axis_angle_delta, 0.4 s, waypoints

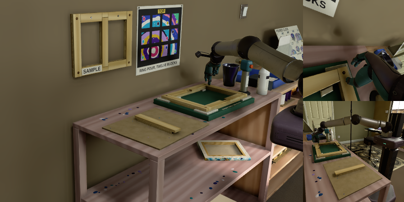R 725 -448 63, 3 -4 -100, 65 -76 5, 44, tips 17 18 125, 24 77 125, 7 77 125, -10 40 66, -21 39 60. Base. Camera -258 1335 584, 58 -75 -31, -78 -62 3

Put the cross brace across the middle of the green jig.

position: -0.2 2.2 3.1; rotation: -0.39 -0.44 -0.81 2.3; gripper: 4.2; thumb: -0.1 0.1 -0.1; index: 0.0 -0.1 0.0; middle: 0.0 -0.1 0.0; ring: 0.0 0.0 0.0; little: 0.0 0.0 0.0
base: 0.0 0.0 0.0
